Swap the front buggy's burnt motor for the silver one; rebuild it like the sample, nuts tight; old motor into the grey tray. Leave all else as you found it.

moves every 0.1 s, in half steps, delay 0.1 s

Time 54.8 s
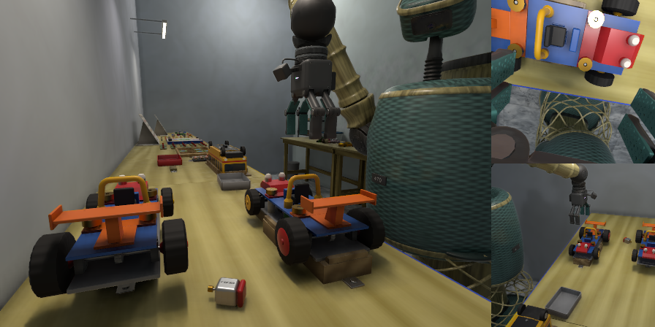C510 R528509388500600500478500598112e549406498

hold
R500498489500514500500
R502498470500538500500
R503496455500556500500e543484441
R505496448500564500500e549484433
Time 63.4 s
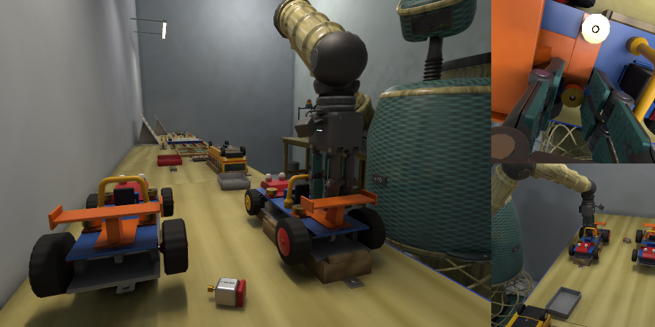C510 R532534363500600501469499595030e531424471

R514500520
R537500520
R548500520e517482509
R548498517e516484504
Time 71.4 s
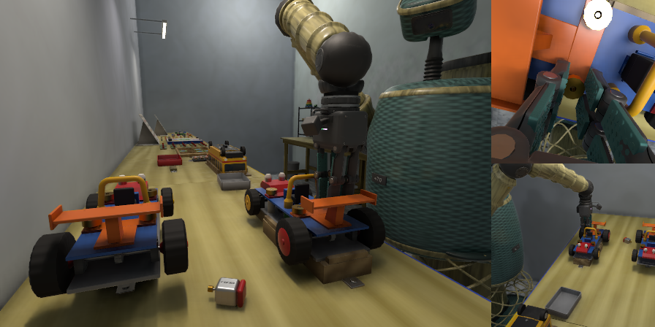C510 R536533365499600500465500594020e532423473

R500496500500470500500
R500498500500482500500
hold
hold
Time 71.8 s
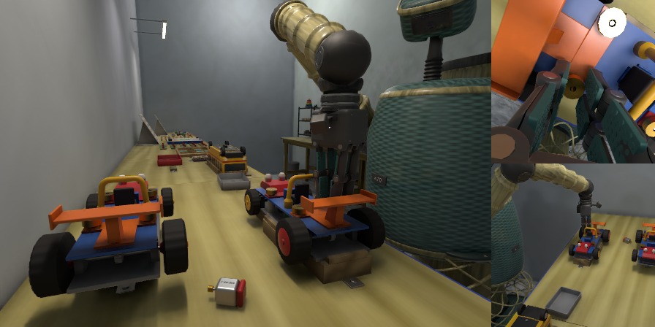C510 R536533365499600500447500585020e529425475

R500484500e500500506
R499466499e501494510
R484448496500504500500e506490511
R466444488500508500500e506492509
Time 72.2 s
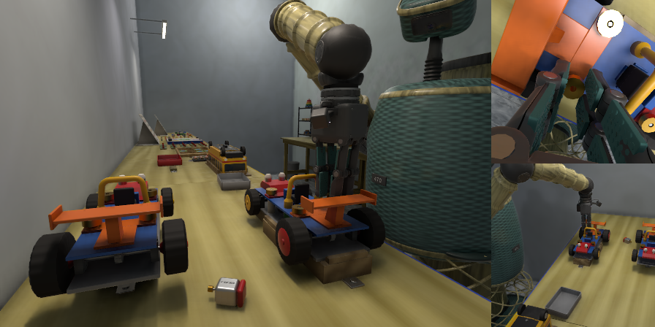C510 R535529365499600500447500585020e529425476

R439464478500510500500e493510496
R417490470500510500500e480526480
R406510464500510500500e475534471
R406516464500510500500e476536467
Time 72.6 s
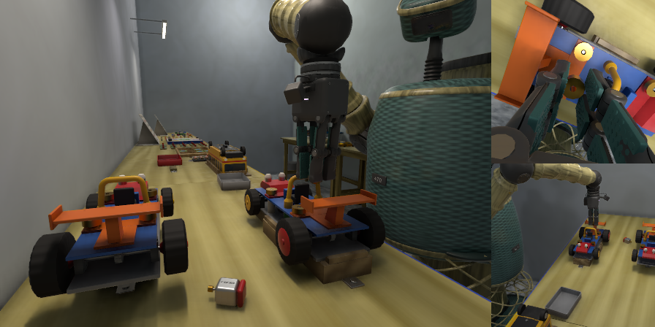C510 R520522360500600500453500588020e526429473

R408522467500510503500e475540466
R410532468500510503500e475544466
R421552471499510501500e476546464
R438572477499512501500e476546464
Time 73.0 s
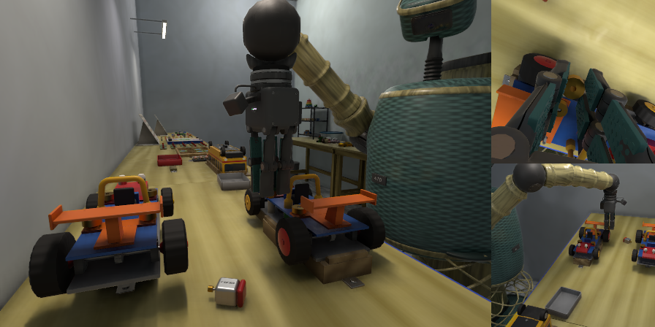C510 R503526353500600500459500591020e521436468

R461586486500512503500e479542470
R480590491499510501500e482538476
R494578497499506501500e487530482
R500560500499504501500e492520489
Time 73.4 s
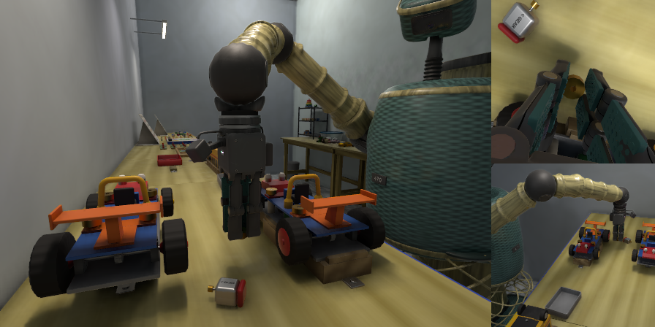C510 R493544350500600500467500594020e516446461

R500538500e494514491
R501524499e497508494
R501512501e497506497
R501504501
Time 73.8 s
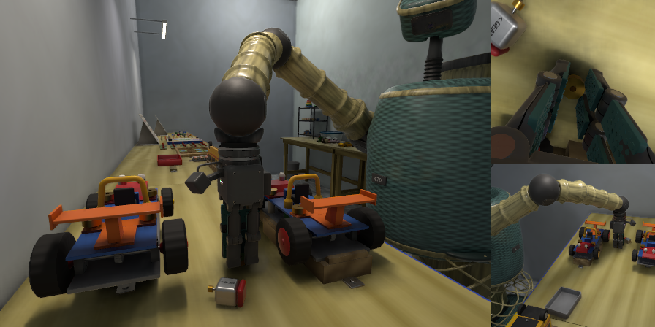C510 R493554350499600500469500595020e515449459

hold
hold
R500502500500500500513
hold
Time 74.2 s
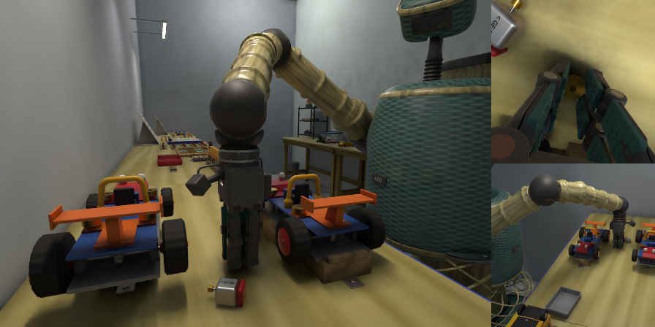C510 R493554350499600500469500595020e515450459

hold
hold
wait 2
R500480500500504500500
R501456501500510500500
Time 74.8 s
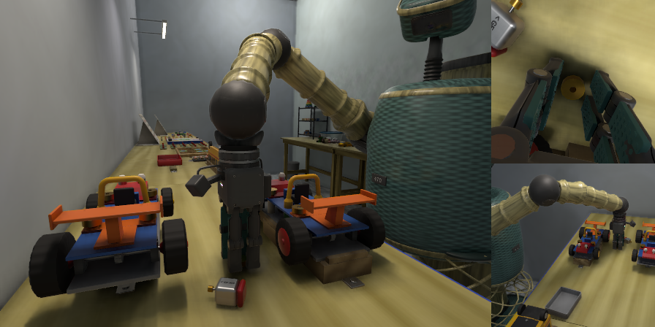C510 R493554350499600500469500595033e515449459

R503430500500524500500e523464506
R501414499500538500500e531454506
R500402500500546500500e537450506
R501396501500548500500e541448505
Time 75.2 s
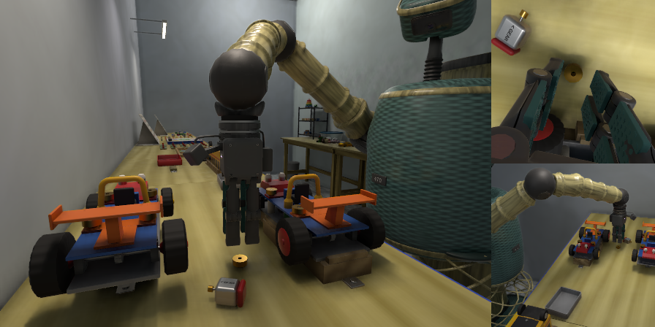C510 R493541350499600500485500599033e519442461

R507402501501552499500e545448503
R514412503500556500500e548446503
R532442510500560500500e551446506
R549474519500560500500e554448506
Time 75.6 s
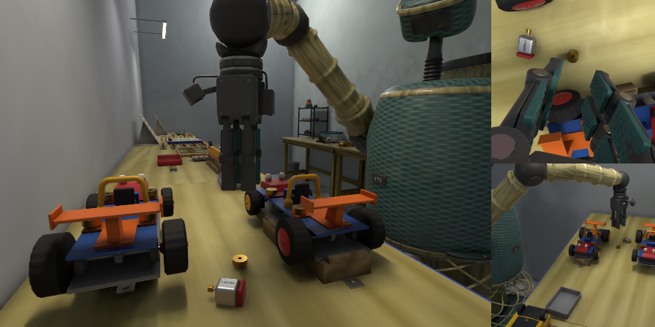C510 R495518350499600499530501595033e532427462

R563514525500558500500e554452506
R572542527500554500500e552456502
R570554529501548499500e550464496
R563550525501542499500e545472492
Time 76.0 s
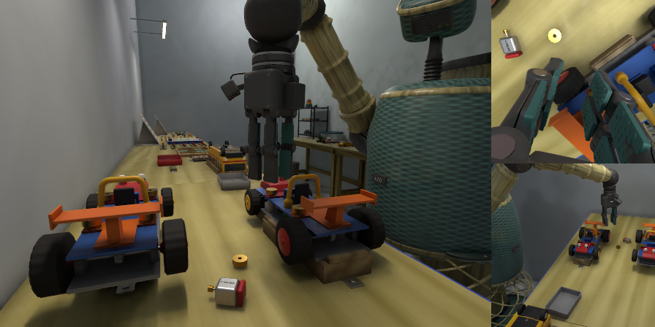C510 R508521355499600500564501577033e541420463

R548538517500530500500
R531524512500518500500
R514510506
hold
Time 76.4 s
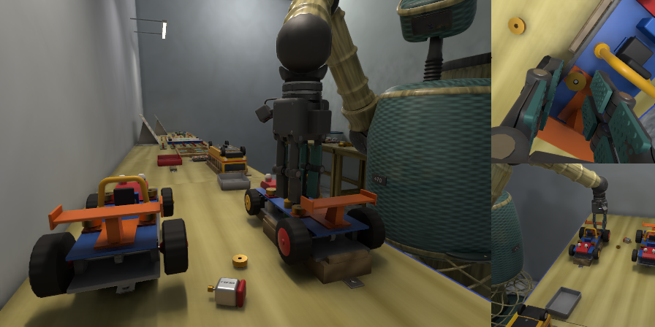C510 R519529359499600500581501559033e550415461

hold
R500510500
R500520500
R501522499500502500500
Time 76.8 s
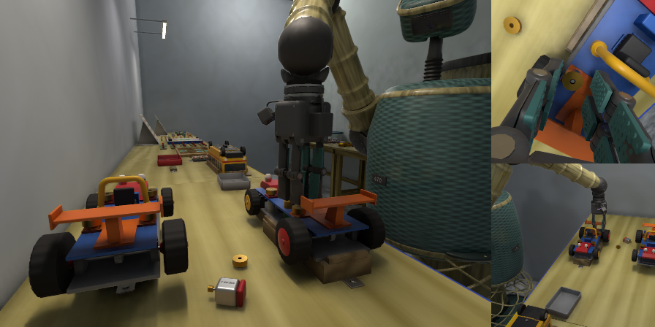C510 R519531359499600500580501559033e549415460

R501518499
R501510499
hold
hold
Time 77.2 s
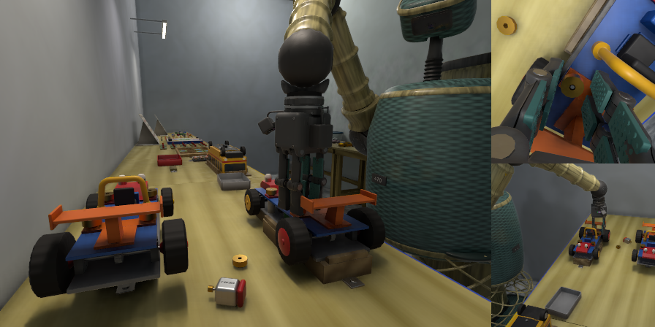C510 R519534359499600500581501559033e549416459

R500500500500500500467
hold
hold
hold
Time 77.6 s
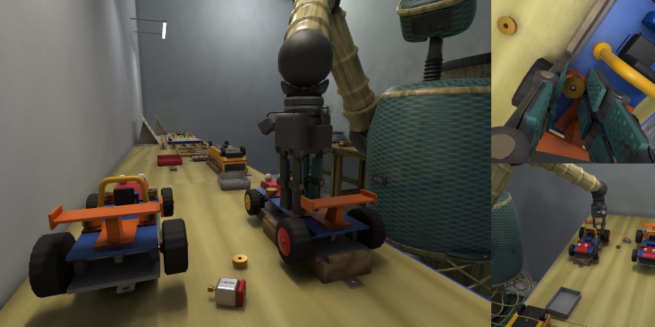C510 R519534359499600500581501559022e549416459

hold
hold
R500500500500464500500e466514517
R500500500500428500500
R497500500499416499500
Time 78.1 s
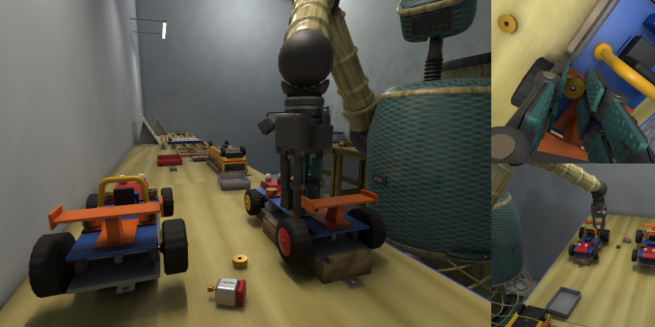C510 R519534359499600500570501572021e543418462

R500500500500416500500e438536531
R500500500500418500500
R500500500501416499500
R500500500501416499500e446540522
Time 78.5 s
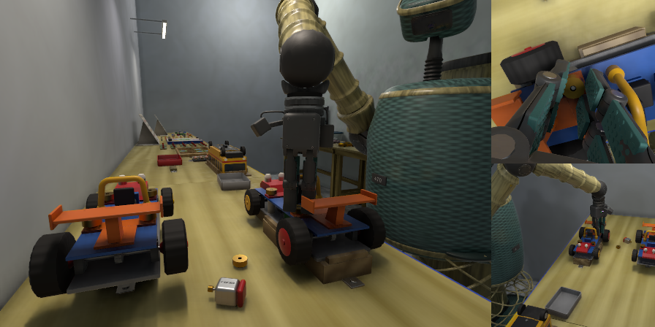C510 R519534359499600500514500599020e531426468

R500500500500422500500
R500500500499452499500
R500500500500484500510
R500500500500498500509
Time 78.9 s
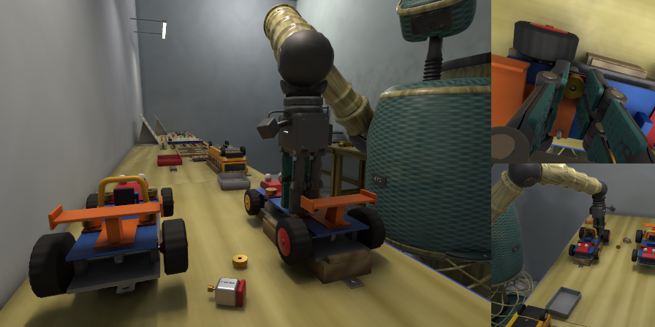C510 R519534359499600500469500595020e525430470

hold
hold
R501498499
R503498494
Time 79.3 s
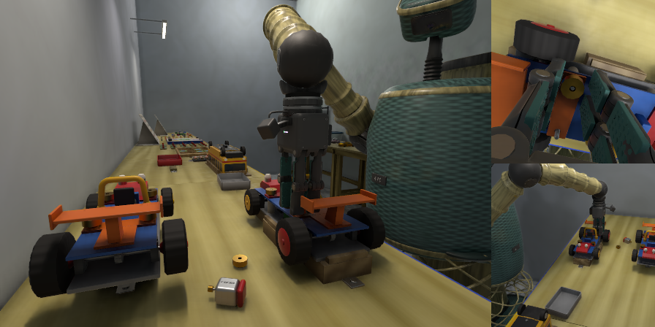C510 R519534359499600500469500595029e525430470

R500498492
R483498489e492512491
R466500488e486518494
R467500498e487512504
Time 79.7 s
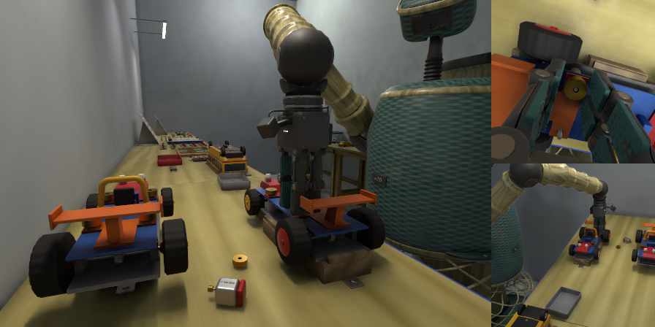C510 R518534358499600500469500595030e525431469

R489500514
R515498521
R537500520
R547500519
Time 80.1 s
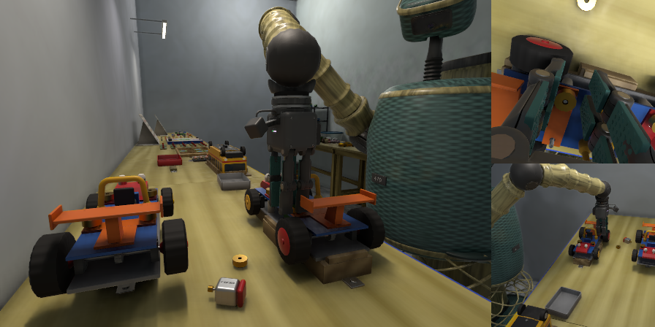C510 R515534359499600499469500595031e523432471

R546500519e514484509
R534500503e507494496
R514500489e503502486
R486500480e494512483
